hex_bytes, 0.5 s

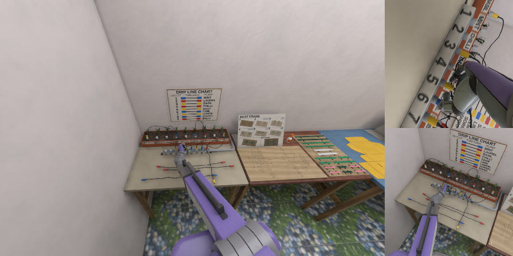R -42 836 725, 64 36 68, -74 6 67, 12, tips 17 26 104, 17 69 105, 7 36 86, -8 31 75, -18 31 68. Base. Camera 893, 0 64 76, 100 0 0

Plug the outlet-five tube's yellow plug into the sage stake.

6DF7DE6D28C5825892E3680080E7F37FF7DF7F380080880C80080181E7FE80F815800800800
